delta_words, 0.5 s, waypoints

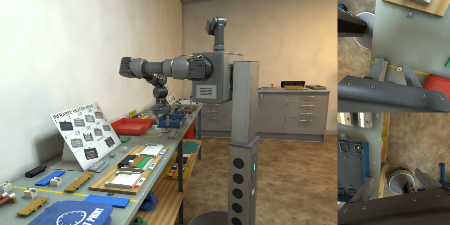R 244 314 1971, 0 100 0, 99 0 12, 110. L -48 355 1481, 4 100 -1, -97 4 23, 54. Base. Camera 461, 0 18 98, 100 2 0

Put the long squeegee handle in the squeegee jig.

R right 0 L right 63 down 28 away 96 tipaway 1 tipleft 2 open 10 B500500500
